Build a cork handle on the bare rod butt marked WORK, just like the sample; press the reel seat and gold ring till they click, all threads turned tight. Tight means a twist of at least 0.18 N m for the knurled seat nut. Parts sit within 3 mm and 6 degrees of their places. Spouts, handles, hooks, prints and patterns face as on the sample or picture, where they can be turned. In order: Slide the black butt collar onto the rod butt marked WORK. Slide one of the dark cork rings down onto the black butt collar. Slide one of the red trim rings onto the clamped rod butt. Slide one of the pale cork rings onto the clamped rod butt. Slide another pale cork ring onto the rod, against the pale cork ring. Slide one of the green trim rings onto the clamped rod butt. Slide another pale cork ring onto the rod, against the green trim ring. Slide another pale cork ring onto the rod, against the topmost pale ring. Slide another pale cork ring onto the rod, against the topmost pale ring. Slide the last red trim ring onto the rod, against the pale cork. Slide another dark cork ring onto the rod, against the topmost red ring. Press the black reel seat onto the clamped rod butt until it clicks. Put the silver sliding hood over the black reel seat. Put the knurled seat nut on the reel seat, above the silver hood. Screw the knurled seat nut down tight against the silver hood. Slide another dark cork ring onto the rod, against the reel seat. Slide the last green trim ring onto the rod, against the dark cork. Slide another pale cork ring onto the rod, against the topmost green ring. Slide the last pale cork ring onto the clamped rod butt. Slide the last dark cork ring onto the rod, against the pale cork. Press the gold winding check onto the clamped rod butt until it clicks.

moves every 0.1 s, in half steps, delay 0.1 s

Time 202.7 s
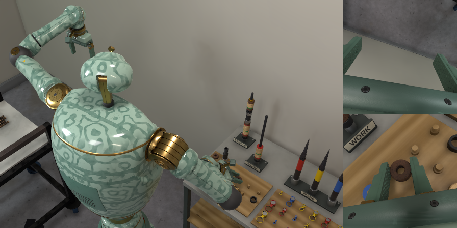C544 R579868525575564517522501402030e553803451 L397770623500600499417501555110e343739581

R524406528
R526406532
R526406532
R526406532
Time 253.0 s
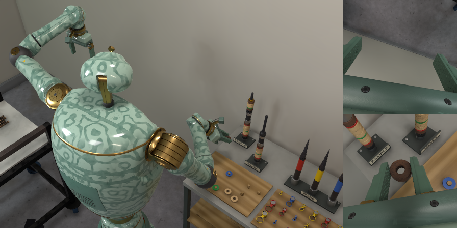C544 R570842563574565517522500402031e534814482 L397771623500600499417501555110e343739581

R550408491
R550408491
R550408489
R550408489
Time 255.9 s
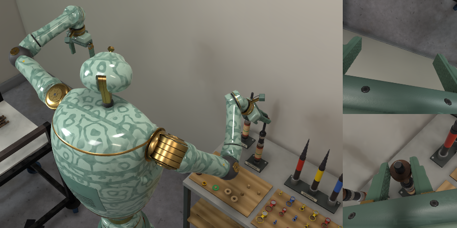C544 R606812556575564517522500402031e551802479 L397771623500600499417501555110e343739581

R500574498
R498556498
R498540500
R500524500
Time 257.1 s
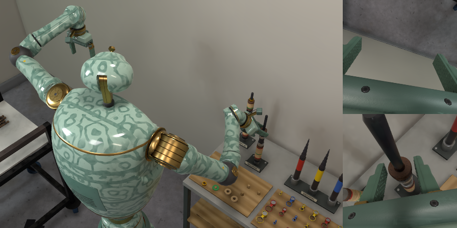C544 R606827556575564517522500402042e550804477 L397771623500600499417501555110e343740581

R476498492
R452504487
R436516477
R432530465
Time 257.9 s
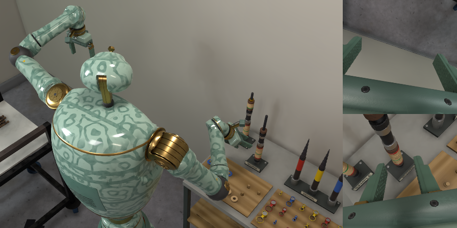C544 R584840544575564517522500402042e539815462 L397771623500600499417501555110e343739581

R435568443
R435568443
R435568445
R435568445
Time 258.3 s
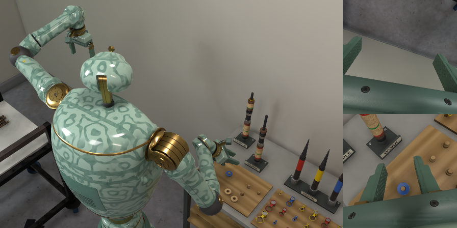C544 R570855532575564517522500402042e532819449 L397771623500600499417501555110e343739581

R433566445
R435564447e475504462
R447554457
R464538469
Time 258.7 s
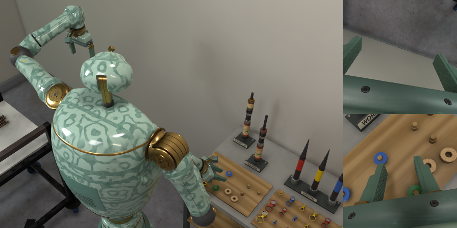C544 R555869521575564517522500402042e526820441 L397771623500600499417501555110e343740581

R480520484
R494506496
hold
hold
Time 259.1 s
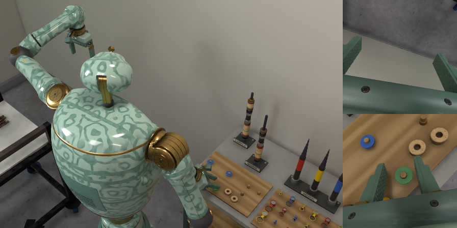C544 R552873518575564517522500402042e524820440 L397771623500600499417501555110e343740581

R500514500
R500530500
R500534498
R500528498
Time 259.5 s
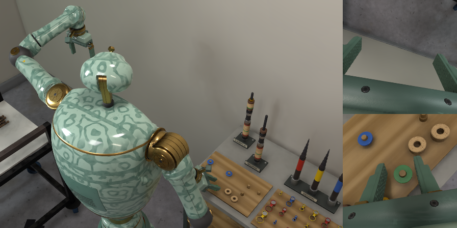C544 R552877518575565516522500402042e524820441 L397771623500600499417501555110e343740581

R500514500
R500504500
hold
R500500500500500500479
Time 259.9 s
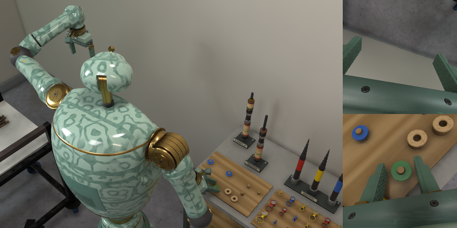C544 R552880518575564517522500402042e524821442 L397771623500600499417501555110e343740581

hold
hold
hold
R500494498
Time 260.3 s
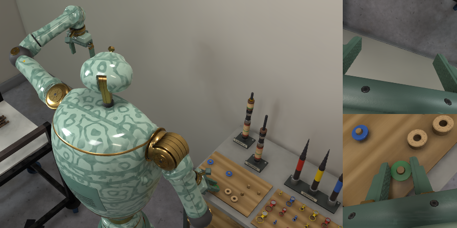C544 R552880518575564517522500402031e524821442 L397771623500600499417501555110e343740581

R502472500
R504446502
R518422512
R532410524
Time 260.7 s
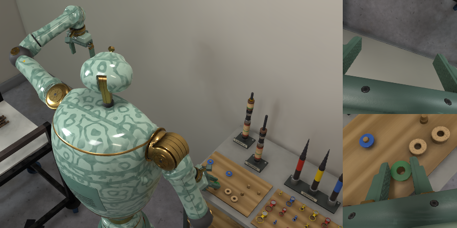C544 R554869519574565517522500402031e525820440 L397771623500600499417501555110e343740581

R544408531
R553410537
R555412539
R555412539
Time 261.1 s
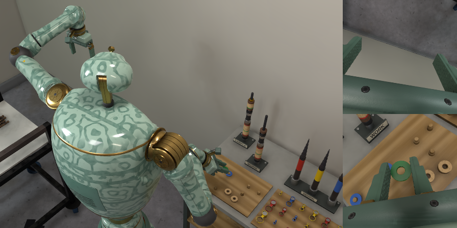C544 R564849527574565517522500402031e529819445 L397771623500600499417501555110e343740581

R555412539e529492548
R555412539
R555412539
R555414539
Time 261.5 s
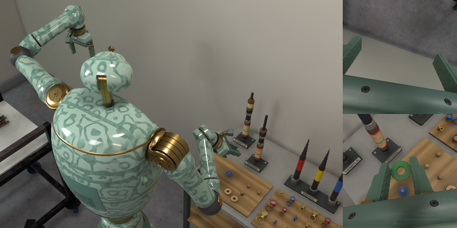C544 R576830535575565517522500402031e535817457 L397771623500600499417501555110e343739581

R555414539
R555412539
R553412539
R553412537
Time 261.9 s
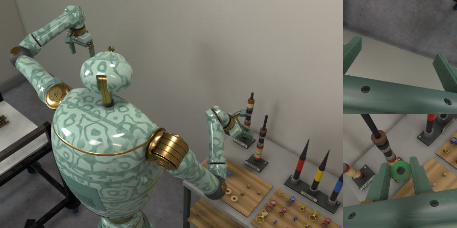C544 R588811544575565516522500402031e541813472 L397771623500600499417501555110e343739581

R553416537
R553424537
R555452539
R553484537
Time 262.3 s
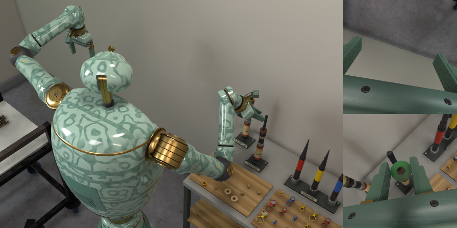C544 R600796552574565516521500402031e548803485 L397771623500600499417501555110e343739581

R536508525
R518520512
R506516502
hold
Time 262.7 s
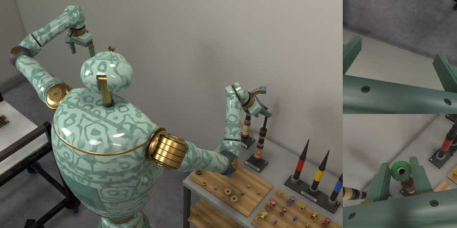C544 R605798556575564517522500402031e551799485 L397771623500600499417501555110e343739581

hold
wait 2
R502504502
R504508504
R504516502
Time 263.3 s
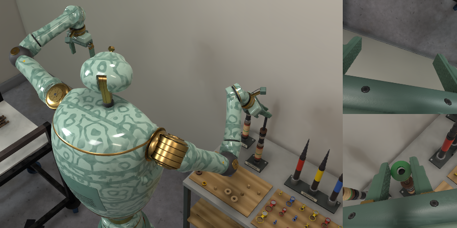C544 R605799556575564517522500402031e551799485 L397771623500600499417501555110e343739581

R502524500
R500520498
hold
hold
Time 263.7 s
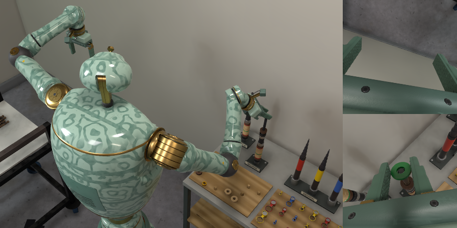C544 R606801556576563517521500402031e551800484 L397771623501600499417501555110e343739581

hold
R500496500
R498486500
R498494500
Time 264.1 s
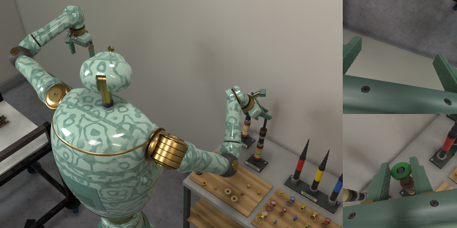C544 R606801556575564516522500402031e551800485 L397771623500600499417501555110e343740581

R496514498
R498516498
hold
R498508500
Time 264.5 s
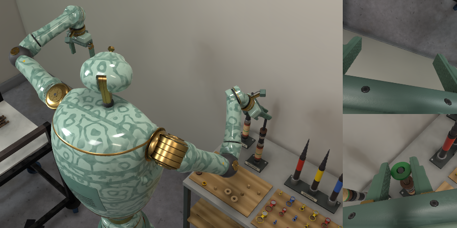C544 R606801556575563517521500402031e551800484 L397771623500600499417501555110e343739581

hold
R498506500
R498494500
R498484500
R498494500
R498514498
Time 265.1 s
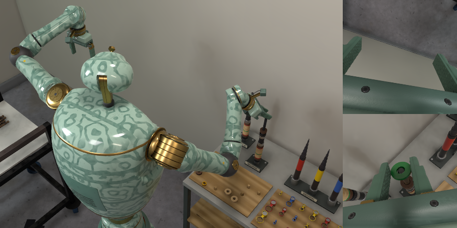C544 R606800556575564517522500402031e551800485 L397771623500600499417501555110e343739581

R498518498
hold
hold
R498492500
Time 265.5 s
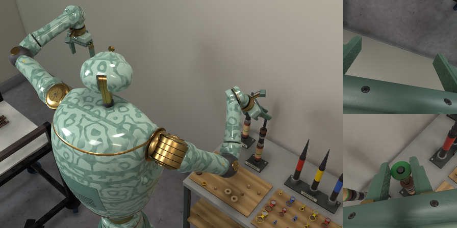C544 R606802556575564517521500402030e551800484 L397771623500600499417501555110e343739581

R498482500
R498490498
R498514498
R500518498
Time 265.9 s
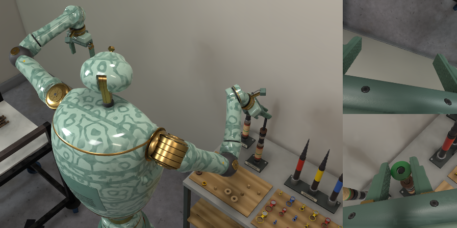C544 R605801556575564517522500402031e551800484 L397771623500600499417501555110e343739581

hold
hold
hold
hold
R498528500
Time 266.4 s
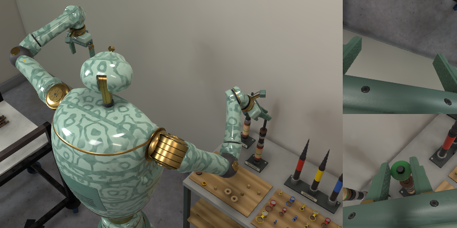C544 R605802556575564517522500402030e551800484 L397771623500600499417501555110e343739581

R500558500
R500576498
R498580498
R498564498
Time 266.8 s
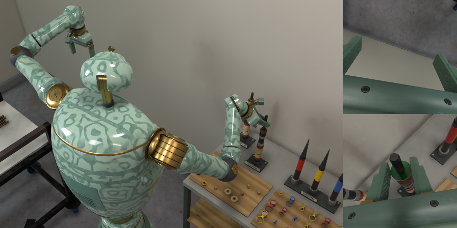C544 R606818556575564516522500402030e550803479 L397771623500600499417501555110e343739581

R498540498
R498520498
hold
hold
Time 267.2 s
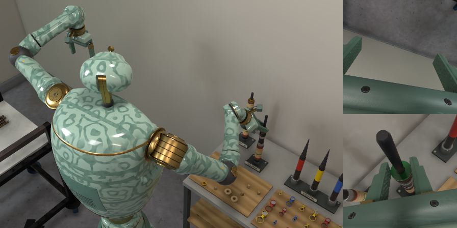C544 R606822556576563517522501402030e550804478 L397771623500600499417501555110e343739581

hold
R498510498498500504511
hold
R502502500
hold
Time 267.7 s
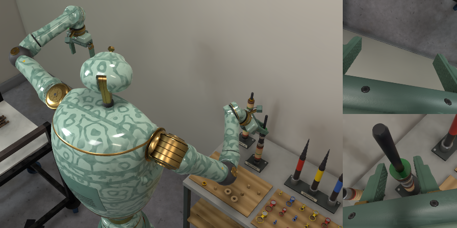C544 R605824556575565517522500402041e549804478 L397771623500600499417501555110e343739581

R486496496
R462498491
R446508481
R442524467500504500500
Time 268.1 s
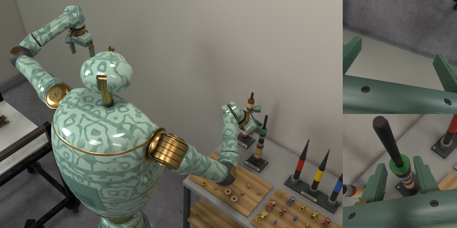C544 R600823555574565517522500402041e546807476 L397771623500600499417501555110e343739581

R445544453500508498500
R451562443500510500500
R455572437498510500500
R455574435498512500500
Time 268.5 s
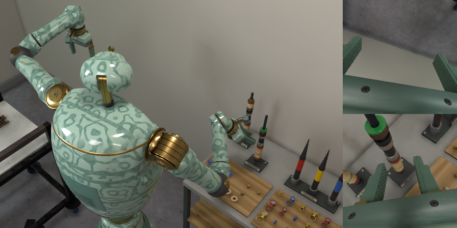C544 R589834544575564513516501401041e539815465 L397771623500600499417501555110e343739581

R455574435500512500500
R455574437500512500500
R457574435500512500500
R455574435498512500500
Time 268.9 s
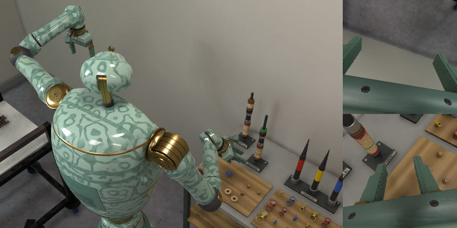C544 R579851530576564506508500400041e531819453 L397771623500600499417501555110e343739581

R455574437498512500500
R455574437500512500500
R459564443500510500500e478504466
R469550456500508500500
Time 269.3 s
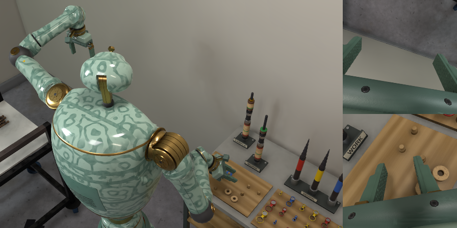C544 R569867517577564499499500400041e524821445 L397771623500600499417501555110e343739581

R482532472
R492514488
hold
hold
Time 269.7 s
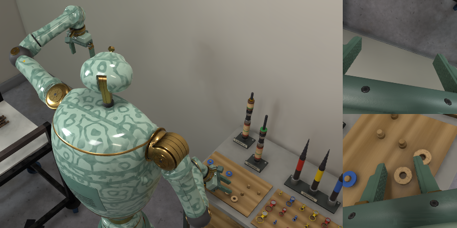C544 R566873512577564497496500400041e523821443 L397771623500600499417501555110e343740581

hold
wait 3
R498516500
R498532500
R498536500
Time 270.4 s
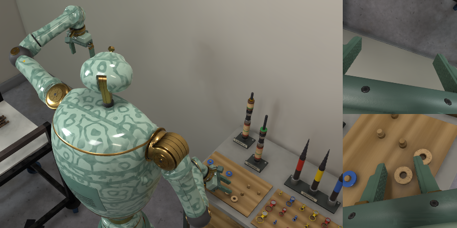C544 R566876512577564497496500400041e523821444 L397771623500600499417501555110e343740581

R498530500
R498516500
hold
R500500500
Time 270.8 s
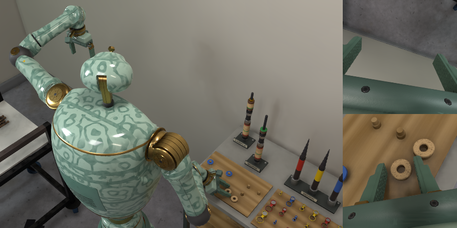C544 R565881512577564497496500400041e523822445 L397771623500600499417501555110e343740581

R500500498500500500480
hold
hold
hold
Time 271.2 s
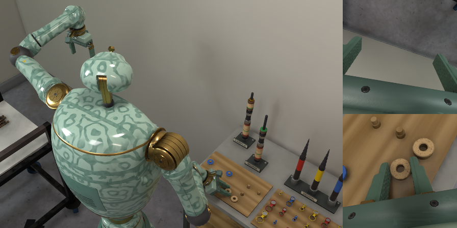C544 R565881512577564497496500400030e523822445 L397771623500600499417501555110e343740581

R502494500
R502472500
R504446504
R512422514500498500500
R524408526500496500500
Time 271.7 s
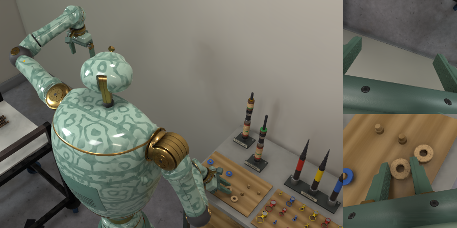C544 R566873513576565498497500400030e523821443 L397771623500600499417501555110e343740581

R532406536500494500500
R539408543500492500500
R541408545500492500500
R541410543500492500500
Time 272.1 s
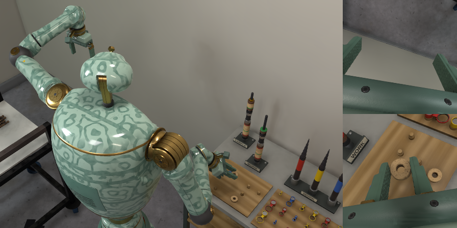C544 R573852521576565502502500400030e528820449 L397771623500600499417501555110e343740581

R541410545500490498500e535488544
R541410545500490498500
R541410545500492500500
R541410545500492500500
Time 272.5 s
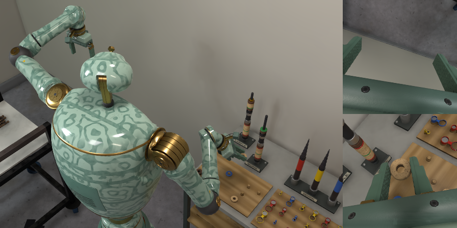C544 R582832530576564507509500400030e534818460 L397771623500600499417501555110e343739581

R541410545500490500500
R541410543502490500500
R541410543502492500500
R539412543500492498500
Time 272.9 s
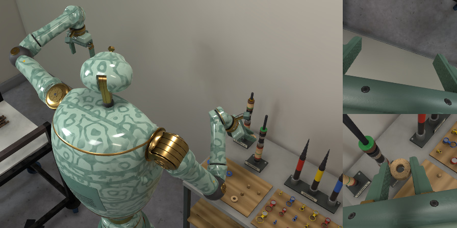C544 R591812540575565512516500401030e541812474 L397771623500600499417501555110e343739581

R539416545500492498500
R539424545502492500500
R541452545502494500500
R541484543
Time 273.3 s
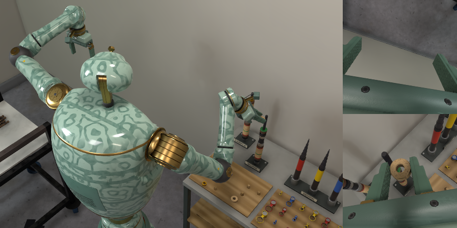C544 R600795550574565516521500402030e548802486 L397771623500600499417501555110e343739581

R530508530
R516520516
R504516504
R500506498
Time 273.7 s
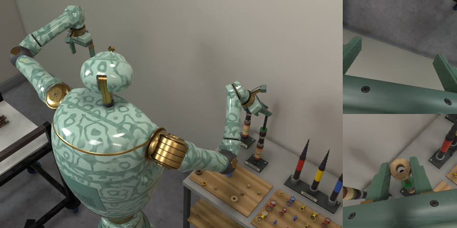C544 R605797556575564516522500402030e550799486 L397771623500600499417501555110e343740581

hold
hold
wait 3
R498500498
hold
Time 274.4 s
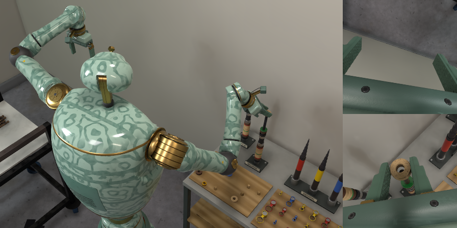C544 R605797556575564517522500402030e550800486 L397771623500600499417501555110e343739581

hold
hold
R500502500
R500506502
R500516500
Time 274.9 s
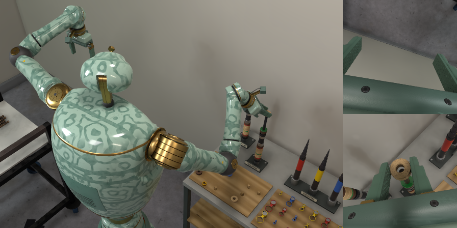C544 R605798556575564517522500402030e550800486 L397771623500600499417501555110e343739581

R500526498
R500518498
R500510500
hold
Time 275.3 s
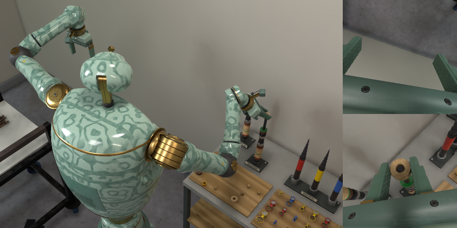C544 R605801556575564517522500402030e550801484 L397771623500600499417501555110e343739581

hold
R500532500
R500562500
R500584500
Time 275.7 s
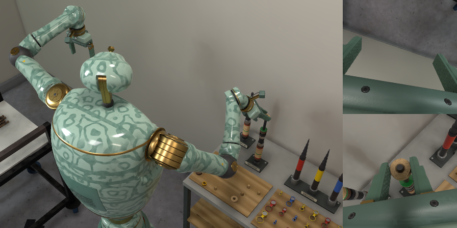C544 R605807556575564517521500402030e550802482 L397771623500600499417501555110e343739581

R500590500
R500576498
R498552498
R498528500
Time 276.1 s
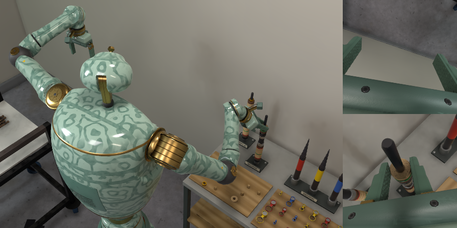C544 R605820556575563517522501402030e549804478 L397771623500600499417501555110e343739581

R498518500
hold
hold
R500516500498500504511
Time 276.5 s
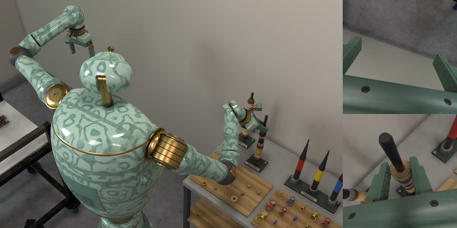C544 R605820556576563517522500402030e549804478 L397771623501600499417501555110e343739581

hold
hold
hold
R496498498
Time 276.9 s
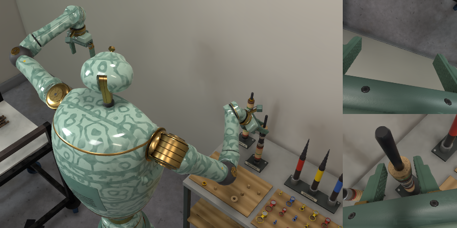C544 R605823556575564517522500402041e549805478 L397771623500600499417501555110e343740581

R482498494
R464500490
R452508479
R448518467
